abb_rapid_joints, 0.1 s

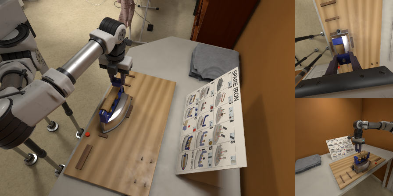R joints 56 104 -70 128 -67 96 -15, 580 70 213, 1 1 -100, 100 1 1, 34. Torso joints 602. Base. Camera 786 -374 752, -10 59 -80, 96 27 7
MoveAbsJ [56.1,103.9,-69.8,128.1,-66.8,96.2,-14.7], vmax, fine, tool0;
g_MoveTo 34.1;
Set_torso [602.4];
Set_base [0.0,0.0,0.0];

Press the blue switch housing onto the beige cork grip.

MoveAbsJ [65.3,101.9,-68.0,130.2,-66.7,98.1,-21.2], vmax, fine, tool0;
g_MoveTo 24.1;
